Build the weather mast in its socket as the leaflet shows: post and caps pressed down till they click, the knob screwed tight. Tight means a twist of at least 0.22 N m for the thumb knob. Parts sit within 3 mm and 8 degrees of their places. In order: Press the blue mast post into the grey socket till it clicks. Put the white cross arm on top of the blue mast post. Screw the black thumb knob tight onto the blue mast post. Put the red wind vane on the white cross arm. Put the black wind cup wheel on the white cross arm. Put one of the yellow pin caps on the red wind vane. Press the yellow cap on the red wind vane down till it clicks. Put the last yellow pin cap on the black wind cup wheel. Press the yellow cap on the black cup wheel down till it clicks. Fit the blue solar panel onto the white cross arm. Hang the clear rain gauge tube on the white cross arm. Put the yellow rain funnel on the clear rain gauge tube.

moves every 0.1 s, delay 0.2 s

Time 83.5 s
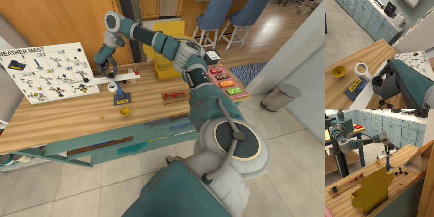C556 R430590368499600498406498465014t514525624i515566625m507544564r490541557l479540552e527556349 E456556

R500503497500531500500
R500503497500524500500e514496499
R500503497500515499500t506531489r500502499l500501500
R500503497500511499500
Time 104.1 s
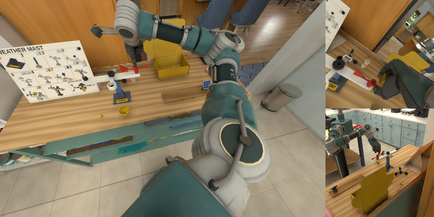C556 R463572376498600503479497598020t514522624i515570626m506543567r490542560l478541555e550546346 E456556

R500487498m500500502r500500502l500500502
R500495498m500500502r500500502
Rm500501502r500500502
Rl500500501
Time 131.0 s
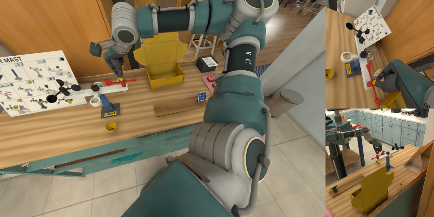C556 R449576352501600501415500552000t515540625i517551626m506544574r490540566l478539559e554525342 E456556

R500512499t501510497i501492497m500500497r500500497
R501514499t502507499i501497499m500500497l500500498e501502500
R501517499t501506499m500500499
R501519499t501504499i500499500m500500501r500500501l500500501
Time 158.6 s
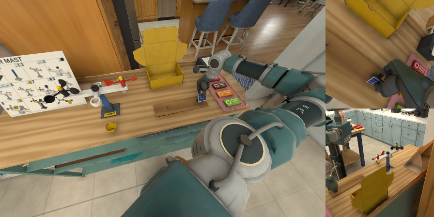C556 R557622362512587453477549584003t516532624i516557624m506544569r491540561l480540555e605552298 E456556

hold
R500499498t501511497i501491497m500500497r499501498l500501498
R500490498e501503498
R499480498e502504496
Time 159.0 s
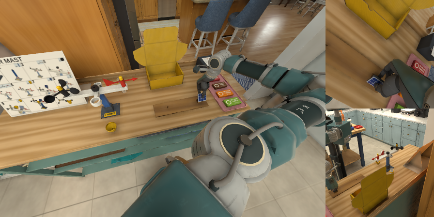C556 R557622362512587453477549584002t515534624i516557625m506544566r490540558l479540553e605552298 E456556

R496474499m500501498r500501499l500501499
R491475501m500501498
R479477505r500501499l500501499
R467478508r500501499
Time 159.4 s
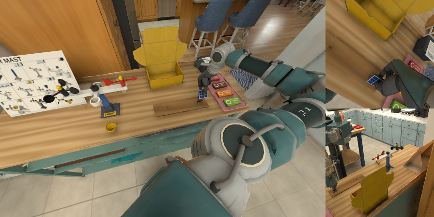C556 R556612363512587453478549585000t516536623i516554624m506545564r490542557l478541551e605552298 E456556

R456479510
R450480510499500500500
R448481509
R447482508499501499500
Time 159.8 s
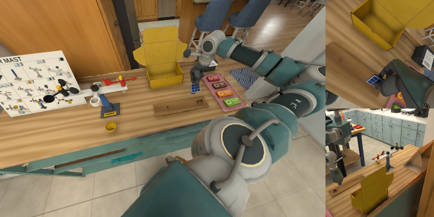C556 R538603366512587452477549584000t516536623i516554624m506545563r490542556l478542551e598551310 E456556

R447482506
R446483505
R447483504
R447483503e462493530
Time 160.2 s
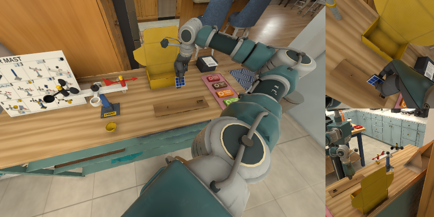C556 R515596369511586451479550584000t516536623i516554624m506545563r490542556l478542551e585549326 E456556

R447483502500500500500e459490528
R446483501e458490526
R446483500e456490523
R447484499500500500500
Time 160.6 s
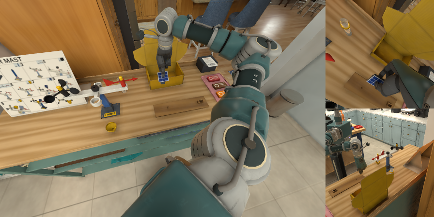C556 R492590370511586451478551584000t516536623i516554624m506545563r490542556l478542551e568546339 E456556

R447484498
R446484496
R446484495500500500500
R446484494
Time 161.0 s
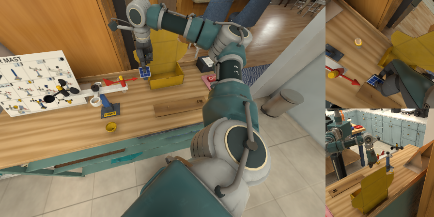C556 R469583370511586450478551583000t516536623i516554624m506545563r490542556l478542551e548542346 E456556

R446485493500501500500e447487504
R446486491
R447487489
R447488488500500500500
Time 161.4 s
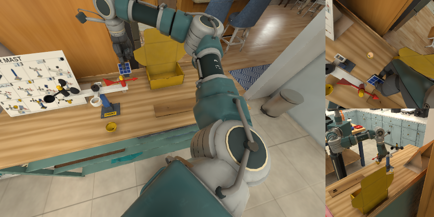C556 R445577367511585449479552583000t516536623i516554624m506545563r490542556l478542551e525537348 E456556

R450490487
R455494486
R464498487
R473502489499501500500e471499490
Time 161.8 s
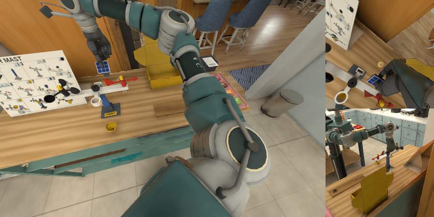C556 R424574362512585449479553582000t516536623i516554624m506545563r490542556l478542551e504534344 E456556

R484506492e484500493
R492509495
R498506497
hold
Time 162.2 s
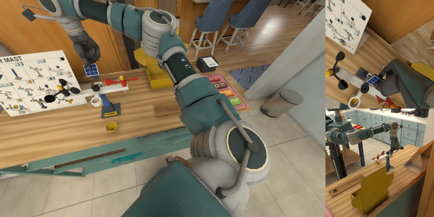C556 R416576359512584448480554582000t516536623i516554624m506545563r490542556l478542551e496534342 E456556

hold
hold
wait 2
R500500498
hold
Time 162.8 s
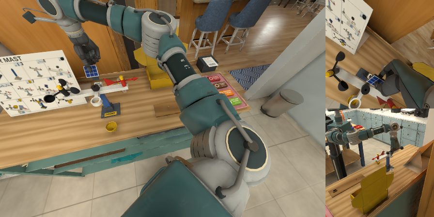C556 R416577359512584448480554582000t516536623i516554624m506545563r490542556l478542551e496534342 E456556

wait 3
Rt501508498r500501500
hold
hold
R501500497501500500500
R501502495502500500500
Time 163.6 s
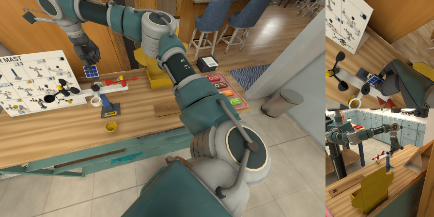C556 R416577359512584448480554582000t516537623i516554624m506545563r490543556l478542551e496534342 E456556

R500503494503500500500
R499503493503500500500
R499503493503501500500
R500503494
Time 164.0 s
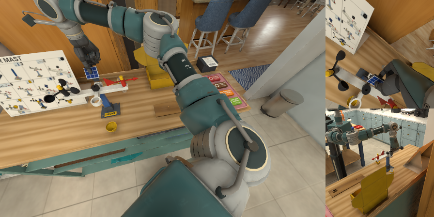C556 R416578357511586451480551584000t516537623i516554624m506545563r490543556l478542551e497534342 E456556

R501504496
R501504498
R500504498
R500504498501500500500
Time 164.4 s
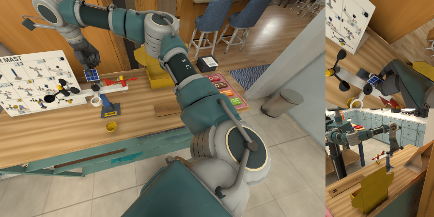C556 R416580356511587452480549585000t516537623i516554624m506545563r490543556l478542551e498535343 E456556

R500504498
R500504499t502509497
R500504499
R500505499
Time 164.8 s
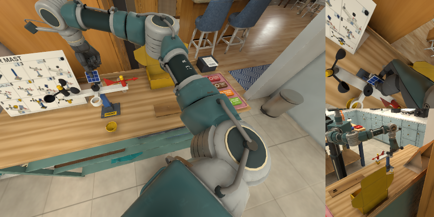C556 R416582356511587452480549585000t516537623i516554624m506545563r490543556l478542551e498536343 E456556

R500505498
R500504498
R500504498
R501504498
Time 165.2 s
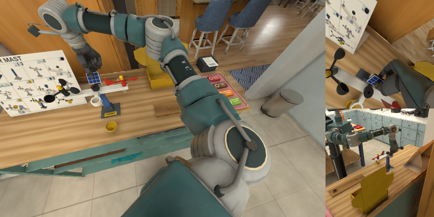C556 R416584356511587452480549585000t516537623i516555624m506545563r490543556l478542551e498537343 E456556

hold
R500499498
hold
hold
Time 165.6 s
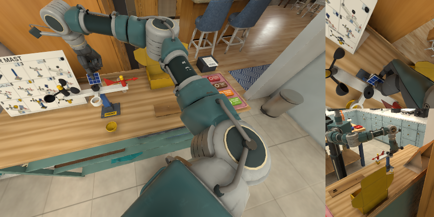C556 R415584356511587452480549585000t516537623i516554624m506545563r490543556l478542551e498538343 E456556

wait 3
Rt500505499i500496499
R500499499t500501500i500499500
Rt500499500i500501500
R500497499t500499500i500501500
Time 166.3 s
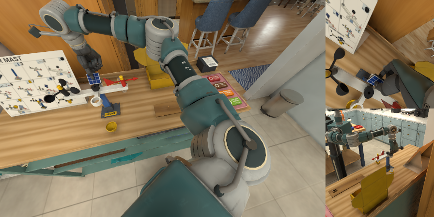C556 R416584356511587452480549585000t516536624i516555625m506545563r490543556l478542551e498538343 E456556

R499490503t501498500i500502500
R498482507t500501500i500499500
R498478509501497502500t500496500i499504500
R499479510503494504500t499489500i499512500m500498503r500498503l500499504
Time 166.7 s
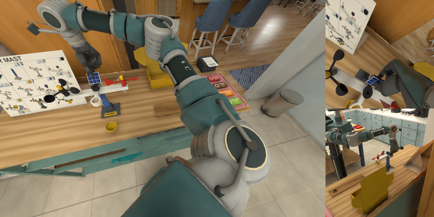C556 R415581358511587452481549585001t516535624i516557625m506545563r490543556l478542551e497536342 E456556

R502484511506492506500t499483500i499518500m500499503r500499503l500499503
R504490512507489507500t499483501i499519501m500499507r500498507l501498506
R507496512508487508500m500500506r500500504l500500503
R509501511508486508500m500500506r500500504l500500503
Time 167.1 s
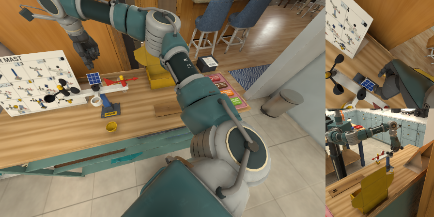C556 R416574364509591460467541585024t515520624i515574625m506544567r490541560l478540555e501534343 E456556

R512506511508486508500t500498500m500500504r500500502l500500502
R514510511509486507500m500500503
R515515512509485507500r500500502e532510507
R516518512509485506500r500499502l500500501
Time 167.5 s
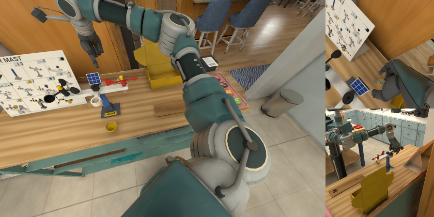C556 R420576370506596473445525580032t515514625i515579626m506543573r490541564l478540558e513537347 E456556

R517523513509485506500
R518527513509485505500
R517531512508486504500l501499501
R515533510508487504500
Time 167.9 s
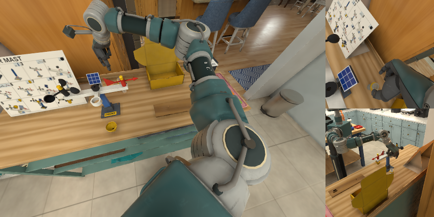C556 R427586377502599488427510567032t515514625i515579626m506544574r490540566l478540559e526544349 E456556

R510532507508488503500
R507529505507490502500
R503523501504493502500
R501517500502496501500
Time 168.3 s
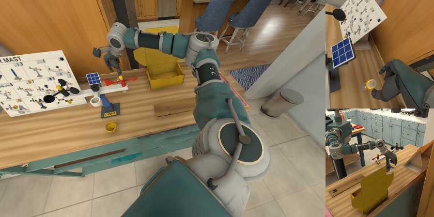C556 R431600381499600499416500554032t515514625i515579626m506544574r490540566l479539560e534551349 E456556

R500508499
R500503498
hold
R500499498
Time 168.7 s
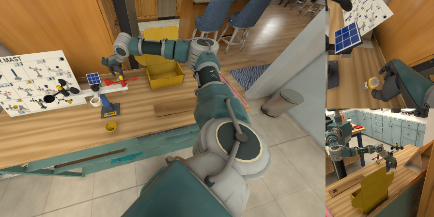C556 R432604382498600501414498551032t515514625i515579626m506544574r490540566l479539560e535553349 E456556

hold
hold
hold
R499498498
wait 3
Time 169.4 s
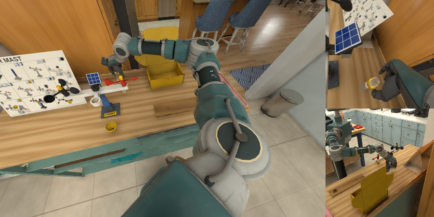C556 R432604382498600501414498551032t515514625i515579626m506544574r490540566l479539560e535553349 E456556

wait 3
R500508500
R499517502t500503500i500497500e497504500
R499519502t500505500i500494500
R499514500t500505500i500494500
R500508498t500505500i500493500
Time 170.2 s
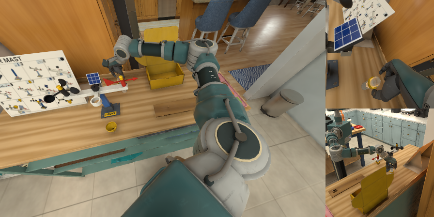C556 R431609383498600501414498551030t515515625i515578626m506544574r490540566l479539560e534555349 E456556

Rt500505500i500493500
Rt500504500i500493500
Rt500505500i500493500
Rt500505500i501493500
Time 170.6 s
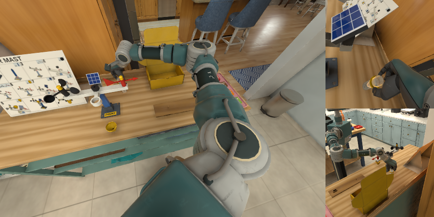C556 R431612383498600501414498551020t515521625i515569626m507544574r490540566l479539560e534556349 E456556

Rt500503499i500496499
Rt500508498i501491497m500500499r500500498l500501499
Rt501513496i502486495m500500497r500500497l500500497
R500500498t501516496i502485495l501500497
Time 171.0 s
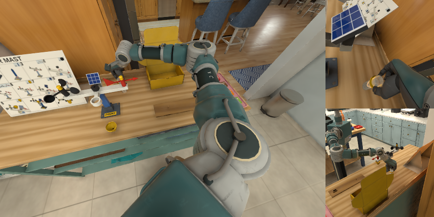C556 R431612383498600501414498551017t515523625i515566626m507544574r490540566l479539560e534556349 E456556

Ri502486496m500500497r500500497l501500497
Rm500500497r500500497l501501497
Rm500500497
R500497499t502516497m500500497r500500497l500500498
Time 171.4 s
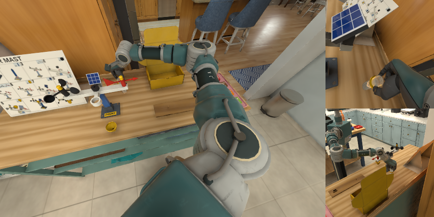C556 R431612383498600501414498551015t515523624i515564625m507544571r491540562l479539556e534556349 E456556

R500488498m500500497l500500498
R500475497m500500497r499500497l500500498
R501462495
R501453493m500500497r500501498l500501498
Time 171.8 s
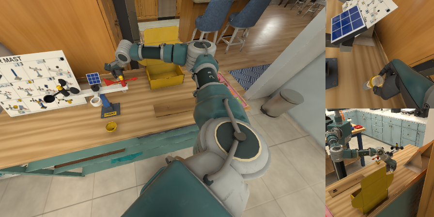C556 R431609382498600501414498551015t515524624i515565625m507544567r491540559l479540553e534554349 E456556

R501448490
R500446487e501478499
R500446485t501515496m500501499r499502499l500501499e499476499
R499445482e496479499
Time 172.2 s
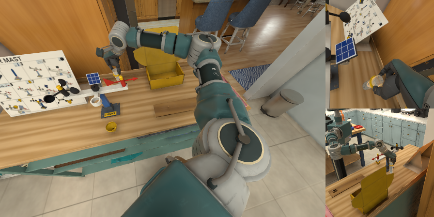C556 R432589380498600501414498551015t515524624i515565625m507544564r491541557l479541551e535546349 E456556

R498447479e496478498
R497450475
R496452470
R494457465
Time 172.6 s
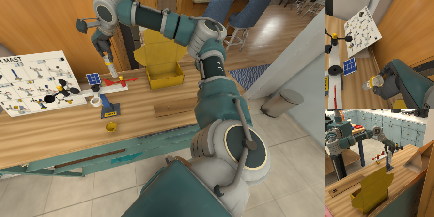C556 R431566373498600501414498551016t515524624i515565625m507545563r490542556l478542551e534536348 E456556

R492467460
R490477455
R489491452
R488504451e488492498
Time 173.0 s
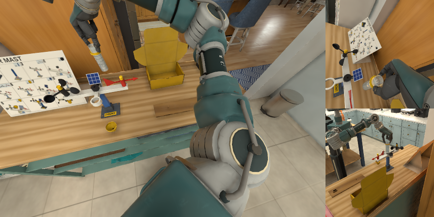C556 R428550357498600501414498551016t515524624i515565625m507545563r490542556l478542551e529529347 E456556

R489517453500500499500
R490525457
R492529466
R494527475
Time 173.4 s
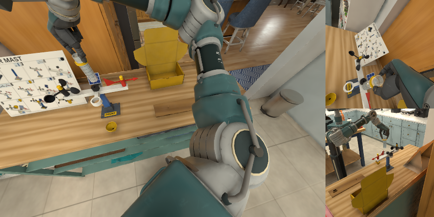C556 R424553337498600501414498551016t515524624i515565625m507545563r490542556l478542551e523528347 E456556

R497523484
R499517492
R500510497
hold
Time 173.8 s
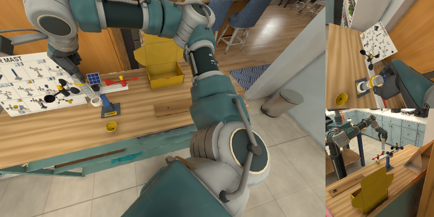C556 R422564328498600500414498551016t515524624i515565625m507545563r490542556l478542551e521531347 E456556

hold
hold
hold
hold
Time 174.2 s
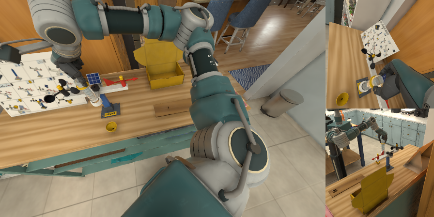C556 R422566328498600500414498550016t515524624i515565625m507545563r490542556l478542551e521532347 E456556

hold
R500500499
R501501500499500501500
R501503500
R501504499
R500504499
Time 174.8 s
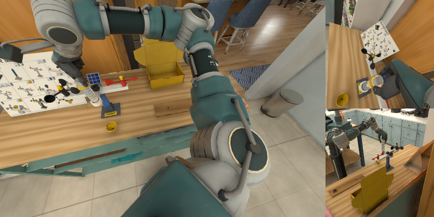C556 R422566329497600499414498550016t515524624i515565625m507545563r490542556l478542551e522533348 E456556

R499504498
R500505498
R500505498
R500505499
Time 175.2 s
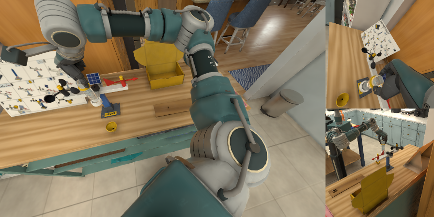C556 R422568329497600499414498550016t515524624i515565625m507545563r490542556l478542551e522534348 E456556

R500506499
R500507499e502501500
R500509498e502501500
R500509498
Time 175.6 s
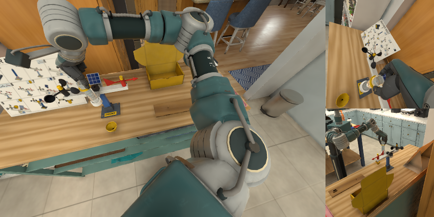C556 R422569329497600499414498550016t515524624i515565625m507545563r490542556l478542551e522534348 E456556

R500510499
R501512499
R501513499
hold
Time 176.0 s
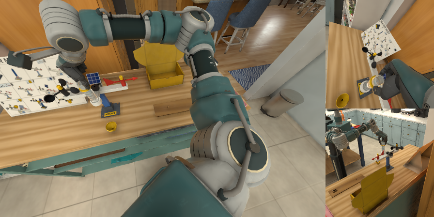C556 R422571329496600499414497550016t515524624i515565625m507545563r490542556l478542551e522534348 E456556

R500509498
hold
hold
hold
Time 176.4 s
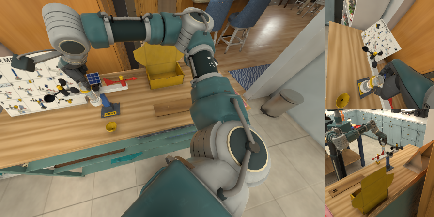C556 R421572329497600499414497550016t515524624i515565625m507545563r490542556l478542551e522534348 E456556

R501514499
R501522499
R501528499
R500531499
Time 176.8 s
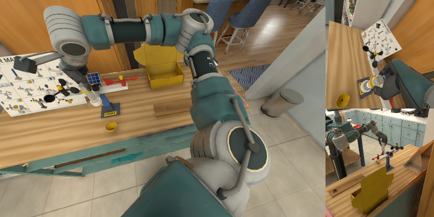C556 R421574329496600499414497550016t515524624i515565625m507545563r490542556l478542551e522536349 E456556

R500531498
R501530498
R501527498
R500524498
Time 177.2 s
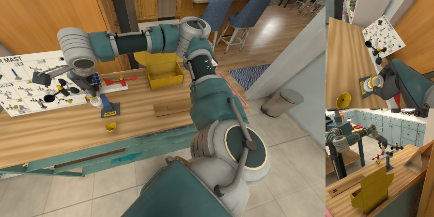C556 R421584329497600499414497550016t514524624i515564625m507545563r490542556l478542551e522541349 E456556

R500520498e502506501
R501517499
R501512499t503515497r500501500
hold
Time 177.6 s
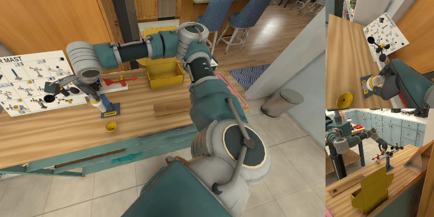C556 R421589329496600499414497550016t514523624i515564625m507545563r490542556l478542551e522543350 E456556

hold
R501505498t501508499i501493499
R500499498t499500500i500500501r500499500
R500498498t500499500i500501500
R501497498t500499500
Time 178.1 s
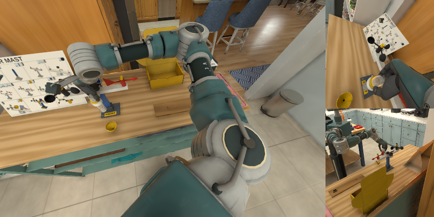C556 R422589329497600499414498550017t515523624i515565625m507545563r490543556l478542551e522542349 E456556

R501489497t500499500i500502499
R501479497t500501500i500499500
R501476497501497500500t500496500i500505500m500500501l500500501
R502479495502494501500t500490500i500513500m500499505r500498503l500499503
